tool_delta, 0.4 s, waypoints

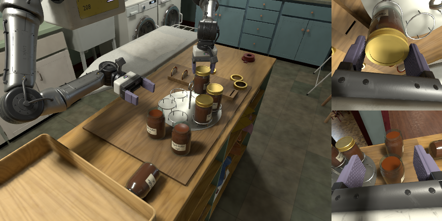R -80 467 685, 82 16 -55, -56 0 -83, 87. L 166 488 906, 0 100 1, -100 0 -3, 69. Base. Camera 658, 0 62 78, 100 0 0

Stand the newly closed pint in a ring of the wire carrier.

R500500500 L501500514500500500487
